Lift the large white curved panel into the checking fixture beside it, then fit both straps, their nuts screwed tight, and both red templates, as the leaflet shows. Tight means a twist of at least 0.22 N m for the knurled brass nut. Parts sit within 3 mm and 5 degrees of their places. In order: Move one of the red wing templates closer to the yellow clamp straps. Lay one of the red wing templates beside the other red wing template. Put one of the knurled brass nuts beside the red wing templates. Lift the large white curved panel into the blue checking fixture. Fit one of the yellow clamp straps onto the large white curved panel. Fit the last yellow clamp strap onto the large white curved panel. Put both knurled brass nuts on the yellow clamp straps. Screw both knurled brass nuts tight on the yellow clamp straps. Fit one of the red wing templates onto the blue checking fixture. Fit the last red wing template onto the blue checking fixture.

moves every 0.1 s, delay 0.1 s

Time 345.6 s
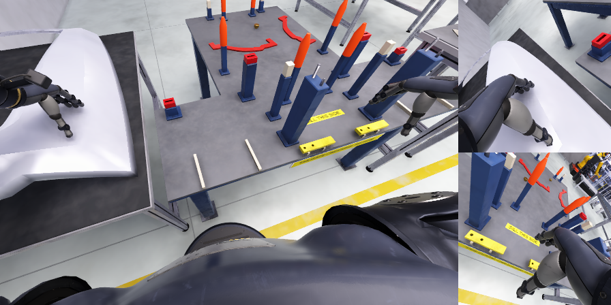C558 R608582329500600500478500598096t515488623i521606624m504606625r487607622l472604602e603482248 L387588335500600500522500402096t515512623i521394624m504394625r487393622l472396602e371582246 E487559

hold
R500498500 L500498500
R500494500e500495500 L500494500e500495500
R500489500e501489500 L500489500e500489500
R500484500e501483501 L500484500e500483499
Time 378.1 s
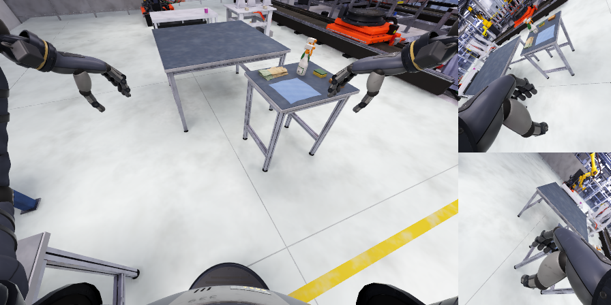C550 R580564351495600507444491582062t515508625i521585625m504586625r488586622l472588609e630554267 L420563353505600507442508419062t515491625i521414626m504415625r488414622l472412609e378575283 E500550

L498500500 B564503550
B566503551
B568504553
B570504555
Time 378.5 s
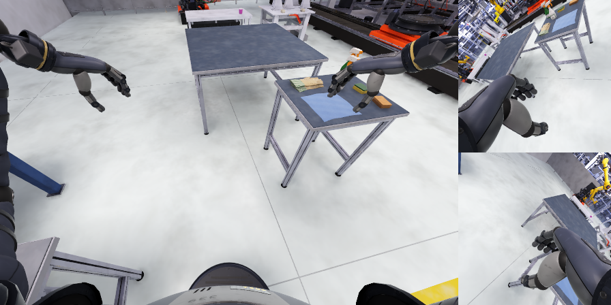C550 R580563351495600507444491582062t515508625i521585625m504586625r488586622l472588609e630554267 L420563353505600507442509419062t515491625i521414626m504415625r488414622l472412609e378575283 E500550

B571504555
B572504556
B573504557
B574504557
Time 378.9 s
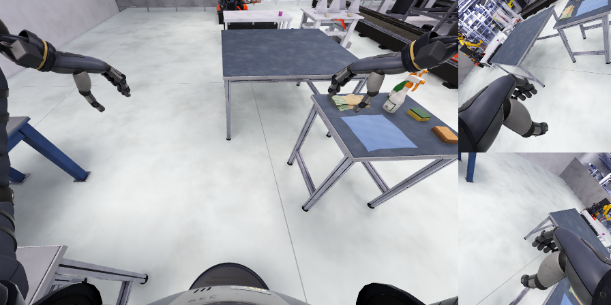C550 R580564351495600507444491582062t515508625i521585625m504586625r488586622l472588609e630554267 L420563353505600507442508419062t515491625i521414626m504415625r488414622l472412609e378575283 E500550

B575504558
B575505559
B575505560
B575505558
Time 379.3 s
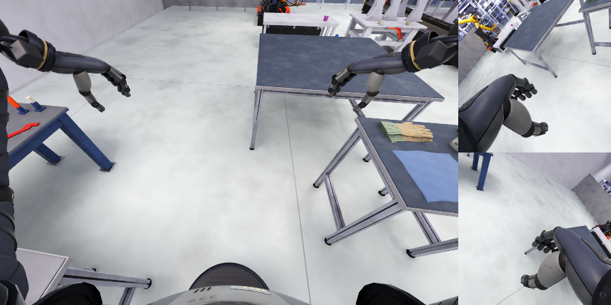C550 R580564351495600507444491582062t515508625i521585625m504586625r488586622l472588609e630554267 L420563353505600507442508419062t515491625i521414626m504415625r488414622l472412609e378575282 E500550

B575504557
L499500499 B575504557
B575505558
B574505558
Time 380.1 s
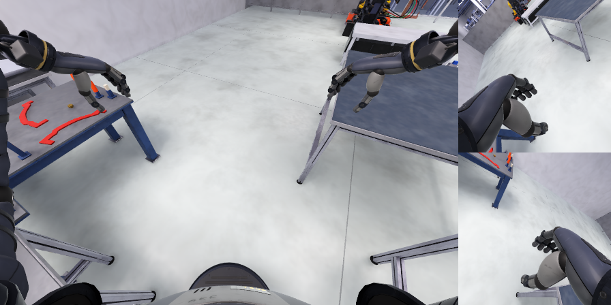C550 R580564351495600507444491582062t515508625i521585625m504586625r488586622l472588609e630554267 L420563352505600507442508419062t515491625i521414626m504415625r488414622l472412609e378575282 E500550

B567504551
B566503549
B564503546
B562503546
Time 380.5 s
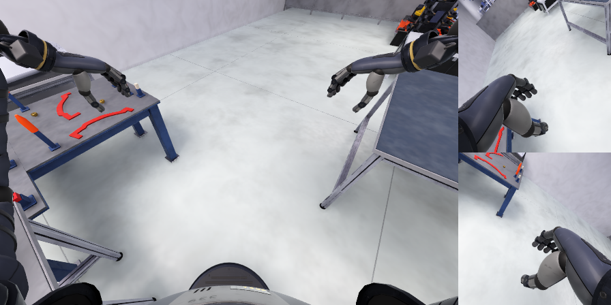C550 R580564351495600507444492582062t515508625i521585625m504586625r488586622l472588609e631554267 L420563352505600507442508419062t515491625i521414626m504415625r488414622l472412609e379575282 E500550

B559503545
B557502542
B555502540
B552502539
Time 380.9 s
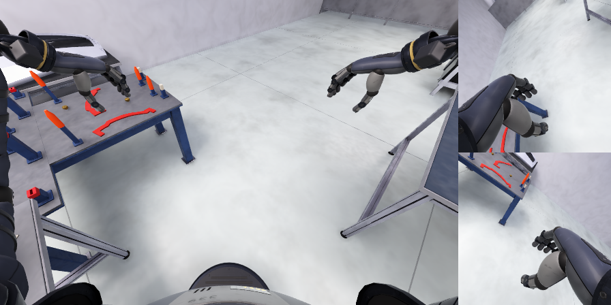C550 R580564351495600507444492582062t515508625i521585625m504586625r488586622l472588609e631554267 L420563352505600507442508419062t515491625i521414626m504415625r488414622l472412609e379575282 E500550

B549502537
R500499498 L500500499 B546501533
B543501531
B540501530
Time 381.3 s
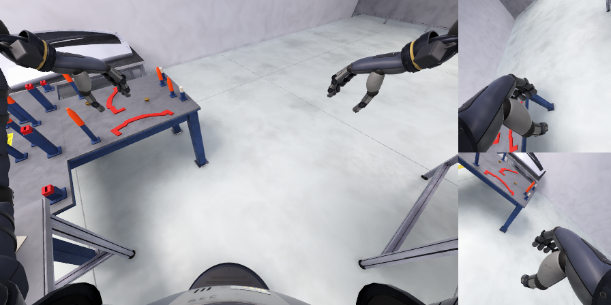C550 R580563351495600507444492582062t515508625i521585625m504586625r488586622l472588609e631554267 L420563352505600507442508419062t515491625i521414626m504415625r488414622l472412609e379575282 E500550

L500499499 B537501528
B533501524
B530500522
B526500519
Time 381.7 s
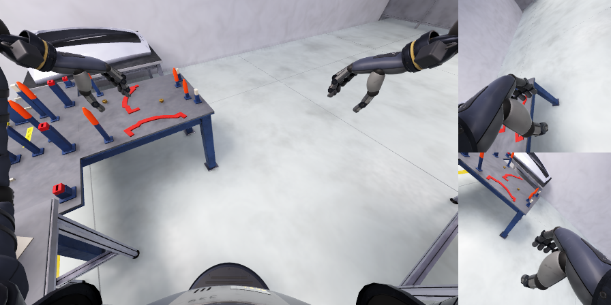C550 R580563351495600507444492582062t515508625i521585625m504586625r488586622l472588609e631554266 L420563353505600507442508419062t515491625i521414626m504415625r488414622l472412609e379575282 E500550

B523500517
R502500498 L501499499 B519500515
B515500513
B511500511
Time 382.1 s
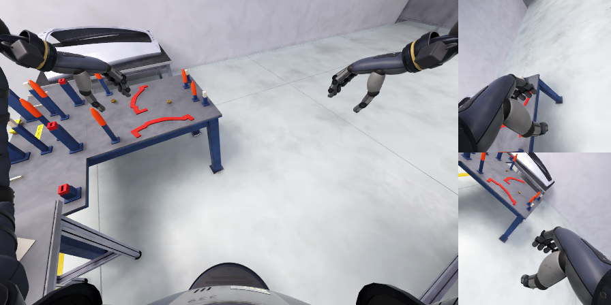C550 R580564350495600507444492582062t515508625i521585625m504586625r488586622l472588609e631554266 L420563353505600507442508419062t515491625i521414626m504415625r488414622l472412609e379575282 E500550

B508500508
B505500505
R500499499
hold
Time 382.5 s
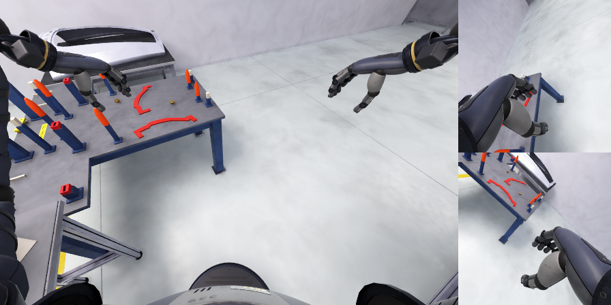C550 R580564350495600507444492582062t515508625i521585625m504586625r488586622l472588609e631554266 L420563353505600507442508419062t515491625i521414626m504415625r488414622l472412609e379575283 E500550

hold
hold
L500500500
hold
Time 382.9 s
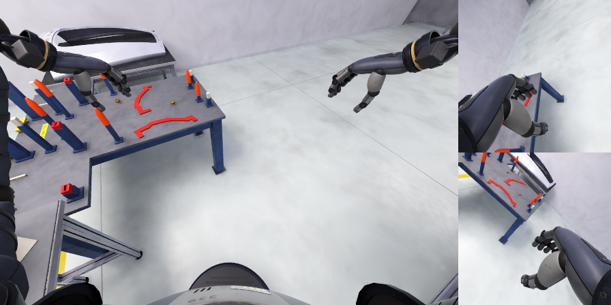C550 R580563351495600507444491582062t515508625i521585625m504586625r488586622l472588609e631554267 L420563353505600507442509419062t515491625i521414626m504415625r488414622l472412609e379575283 E500550

hold
hold
hold
B504500502
B510500506
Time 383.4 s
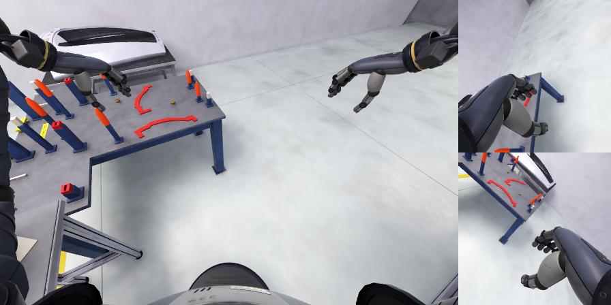C550 R580563351495600507444491582062t515508625i521585625m504586625r488586622l472588609e631554267 L420563353505600507442509419062t515491625i521414626m504415625r488414622l472412609e379575283 E500550

B517500510
B524500514
B530500518
B537501521
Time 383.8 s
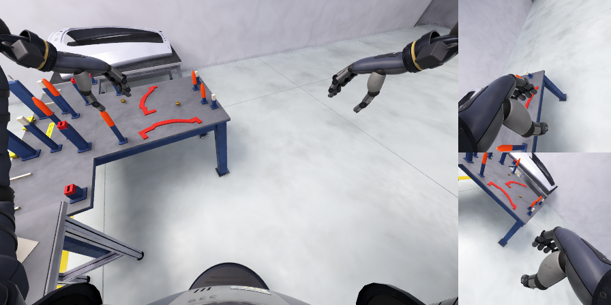C550 R580563351495600507444491582062t515508625i521585625m504586625r488586622l472588609e631554267 L420563353505600507442509419062t515491625i521414626m504415625r488414622l472412609e379575283 E500550

R499500501 B543501526
L499501501 B548501529
B553501532
B558502536
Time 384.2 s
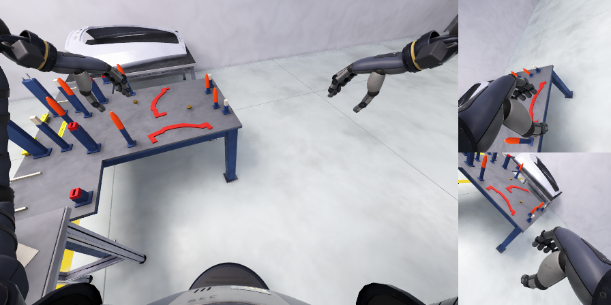C550 R580563351495600507444491582062t515508625i521585625m504586625r488586622l472588609e631554267 L420563353505600507442509419062t515491625i521414626m504415625r488414622l472412609e379575283 E500550

L499500501 B562502539
B565502540
R499500501 B568502542
R499500501 B570503544
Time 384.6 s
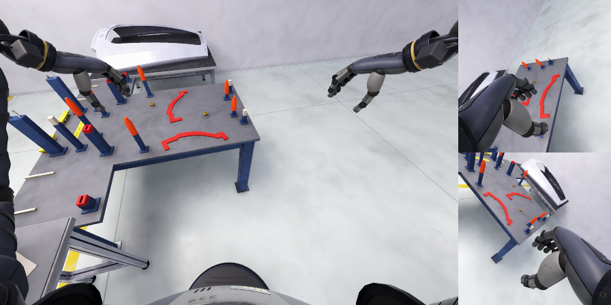C550 R580563351495600507444491582062t515508625i521585625m504586625r488586622l472588609e631554267 L420563353505600507442509419062t515491625i521414626m504415625r488414622l472412609e378575283 E500550

B571503545
L498501500 B572503544
B572503544
B571503544
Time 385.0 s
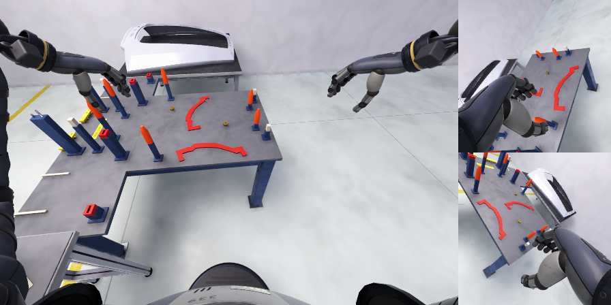C550 R580563351495600507444491582062t515508625i521585625m504586625r488586622l472588609e631554267 L419563352505600507442508419062t515491625i521414626m504415625r488414622l472412609e378575282 E500550

B570503543
B568503542
B565503540
B561503537
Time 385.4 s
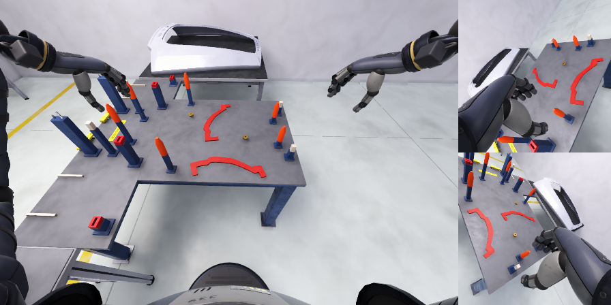C550 R580564351495600507444492582062t515508625i521585625m504586625r488586622l472588609e631554267 L419563352505600507442508419062t515491625i521414626m504415625r488414622l472412609e378575282 E500550

B557502534
B553502531
B548502529
L501499499 B542502526
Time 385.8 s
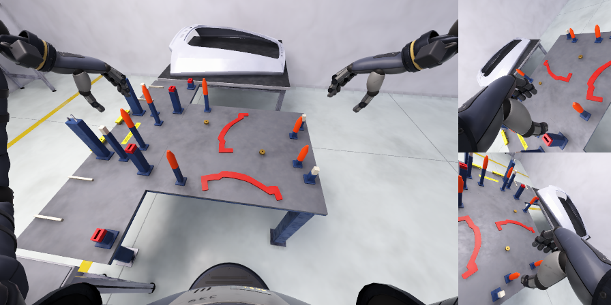C550 R580564351495600507444492582062t515508625i521585625m504586625r488586622l472588609e631554267 L420563352505600507442508419062t515491625i521414626m504415625r488414622l472412609e378575282 E500550

R500499498 B536501521
B529501517
R502499497 B523501513
B516501509
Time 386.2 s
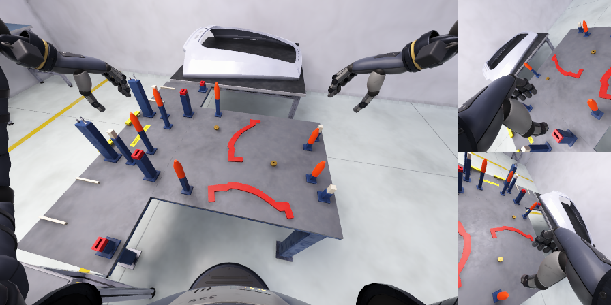C550 R580564351495600507444492582062t515508625i521585625m504586625r488586622l472588609e631554266 L420563353505600507442508419062t515491625i521414626m504415625r488414622l472412609e379575282 E500550

B509501505
B505501502
R500499497 B509501502
B519501502
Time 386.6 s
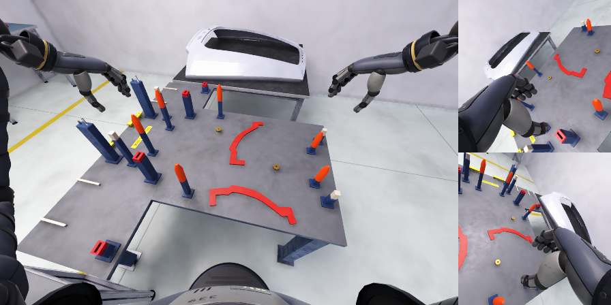C550 R580563351495600507444491582062t515508625i521585625m504586625r488586622l472588609e631554268 L420563353505600507442509419062t515491625i521414626m504415625r488414622l472412609e379575284 E500550

B532501501
B543500497
B551500496
B557500498
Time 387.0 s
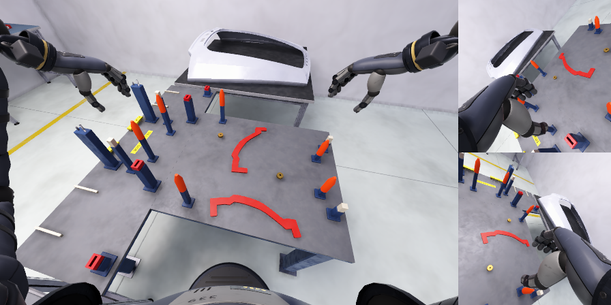C550 R580563351495600507444491582062t515508625i521585625m504586625r488586622l472588609e631554266 L420563353505600507442509419062t515491625i521414626m504415625r488414622l472412609e379575282 E500550

L501499500 B562500499
B564500498
B564499498
B562499499
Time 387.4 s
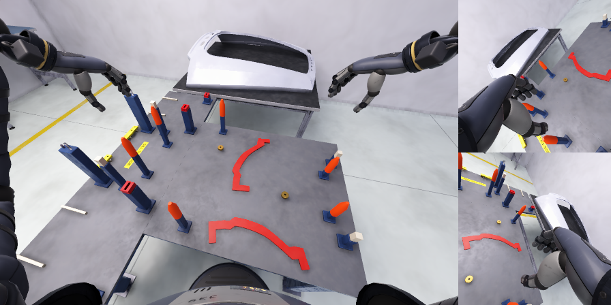C550 R580563351495600507444491582062t515508625i521585625m504586625r488586622l472588609e631554267 L420563353505600507442509419062t515491625i521414626m504415625r488414622l472412609e379575283 E500550

B557499500
B550499501
B541499501
B530499502
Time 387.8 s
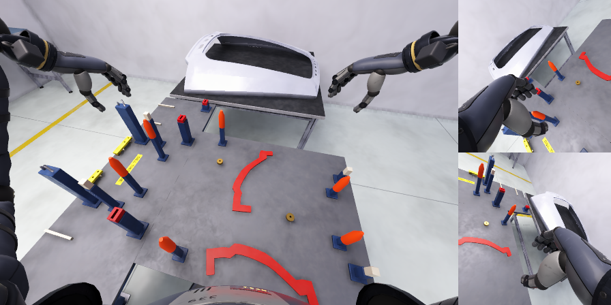C550 R580564350495600507444492582062t515508625i521585625m504586625r488586622l472588609e631554266 L420563353505600507442508419062t515491625i521414626m504415625r488414622l472412609e379575282 E500550

B518499502
hold
hold
B500500500
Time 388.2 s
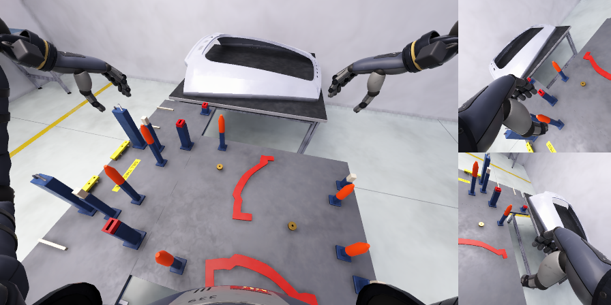C550 R580564351495600507444492582062t515508625i521585625m504586625r488586622l472588609e631554266 L420563353505600507442508419062t515491625i521414626m504415625r488414622l472412609e379575283 E500550

Rt500499500i500502500m500499500
Rt500494500i499507501m500487496r500492499l500498501
Rt500487500i496514500m501470480r501469486l503479500
Rt500483499i495517499m501464462r501459467l506456485
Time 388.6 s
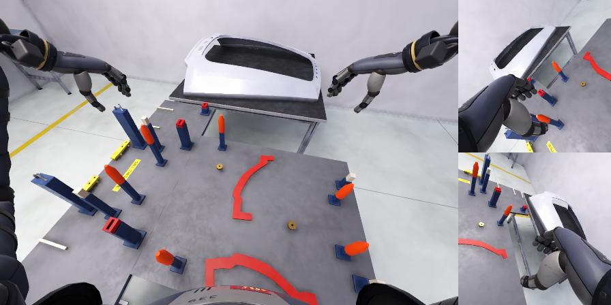C550 R580564350495600507444492582065t515502625i520593626m505570619r488574619l473582611e631554266 L420563353505600507442508419062t515491625i521414626m504415625r488414622l472412609e379575282 E500550

Rt500485498i496512497m501473460r502465454l507454460
Rr501484463l503475452
Rm501497490r500496478l501495467
Rm501499494r501500492
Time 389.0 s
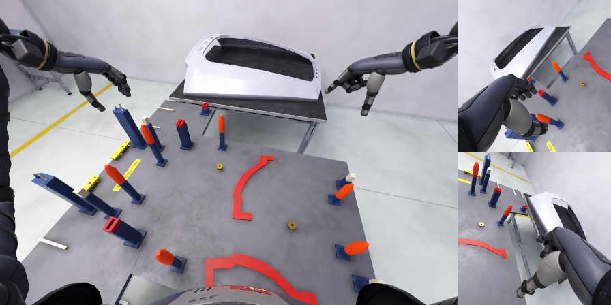C550 R580563351495600507444491582070t515488623i516601625m506544580r489540571l479538563e631554267 L420563353505600507442509419062t515491625i521414626m504415625r488414622l472412609e379575283 E500550

Rt500501500i499501499m501500495r501501496l500501497
R492514501499498499500t500503501i499499500m500500496r501501498
R478535502499496498500t500509503i500493502m500500497r500500497l500500498
R469550504499494498500t500507502i500499500m500500499r500500499l500500499
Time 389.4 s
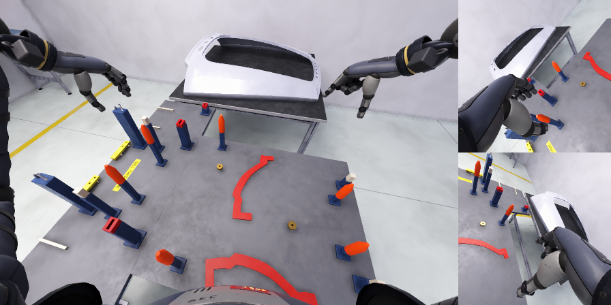C550 R576571351497600506442493581064t515491624i515596627m506544574r490540566l478539560e630556268 L420563353505600507442509419062t515491625i521414626m504415625r488414622l472412609e379575283 E500550

R468553505498494498500t500513502i500494501m500500498r500500498l501500498
R468553505498494498500t500502499i500503498m500500501r500500501l500500501
R468552504498494498500t500500499i500505498m500500501
R468552504499494497500t500499499l500500501
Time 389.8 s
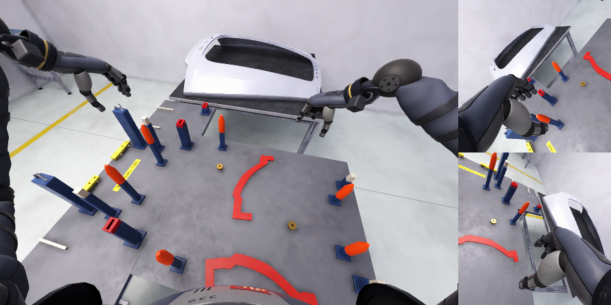C550 R562594353499600502434498575054t515499625i515592627m506544574r490540566l478539560e626565274 L420563353505600507442508419062t515491625i521414626m504415625r488414622l472412609e379575283 E500550

R468552504499494497500t500502500i500505498e485519517
R468552504498494498500t500504500i500498498e484518517
R469552505498494498500t500504500i500501499
R469552504498494498500t500503499i500509498
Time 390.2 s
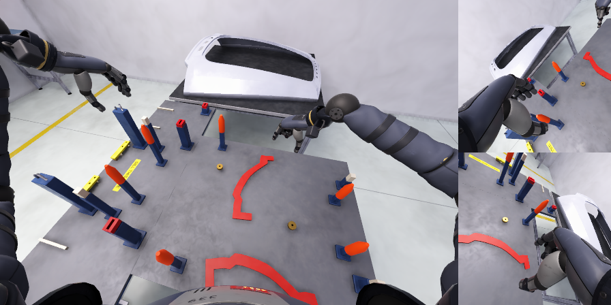C550 R548617355503600499427503569051t515502625i515591627m506544574r490540566l479539560e619573282 L420563353505600507442509419062t515491625i521414626m504415625r488414622l472412609e379575283 E500550

R468552504498494498500t500504496
R468552504499494498500t500504494
R468552504499494498500t500504493
R469552504498494498500t500503495
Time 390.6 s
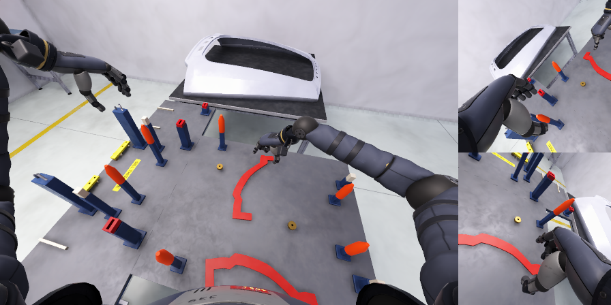C550 R534640357507600497421507561050t515507619i515601625m506544574r490540566l479539560e607585289 L420563353505600507442508419062t515491625i521414626m504415625r488414622l472412609e379575283 E500550

R469552505498494498500t500506491
R470552504498494498500t500506491
R471552504498494498500t501506492e462519511
R479549503499496499500t500505498i500494501m500500499r500500499e467517507
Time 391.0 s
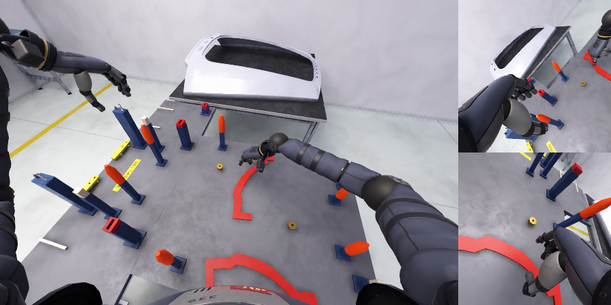C550 R521663359510599493416512553043t516514609i515601625m506544574r490540566l479539560e590594295 L420563353505600507442508419062t515491625i521414626m504415625r488414622l472412609e379575283 E500550

R489542502t501513496i501478503m500500497r500500497l500500498e476515501
R497528500t500501499i500495500m500499500r499500500l501500500
R500511500i500500498m500500501r500500501
R501502500l500500501
